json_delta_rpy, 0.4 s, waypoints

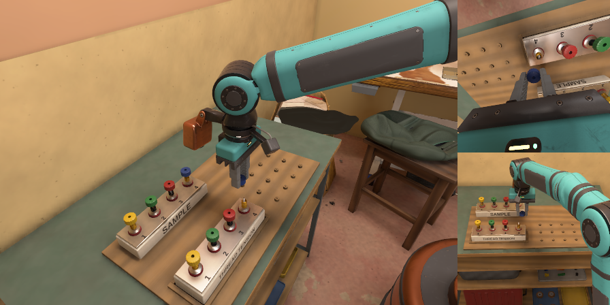R 782 70 851, 1 0 -100, 28 96 0, 26. Camera 646 530 1279, 27 -76 -59, -95 -30 -4

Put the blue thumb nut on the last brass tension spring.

{"arm": {"position": {"x": -14.4, "y": 22.8, "z": -19.0}, "rotation": {"roll": 0.3, "pitch": 0.2, "yaw": 0.0}, "grip": 0.00}}
